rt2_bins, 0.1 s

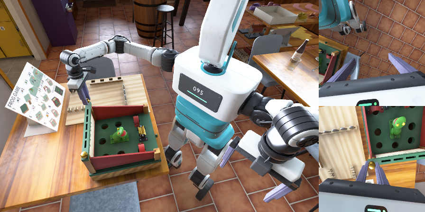R 431 -489 256, 0 0 -100, 76 65 0, 27. L 319 304 419, 0 0 -100, 0 100 0, 128. Base. Camera 647 256 939, -50 -47 -73, -70 71 2

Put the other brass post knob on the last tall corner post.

0 128 128 126 128 128 128 255 128 128 128 128 128 128 0 128 128 128
